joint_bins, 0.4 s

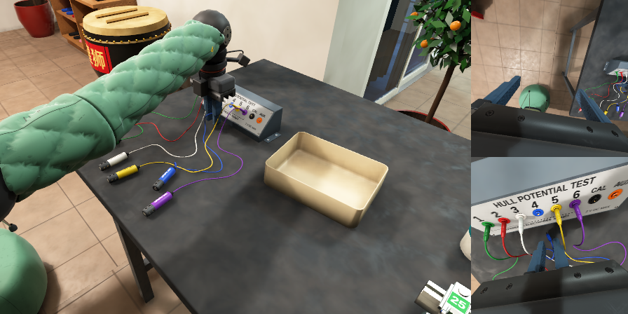R joints 59 57 -56 89 73 -96 19, 827 -498 32, 0 0 -100, 12 -99 0, 16. L joints 100 17 -86 80 98 -98 64, 854 -67 309, 0 0 -100, 0 -100 0, 110. Torso joints 608. Camera 463 -1072 455, 47 62 -63, 80 -60 1

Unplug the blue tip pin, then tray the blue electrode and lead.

136 139 135 142 138 113 123 45 128 128 128 128 128 128 128 255 128
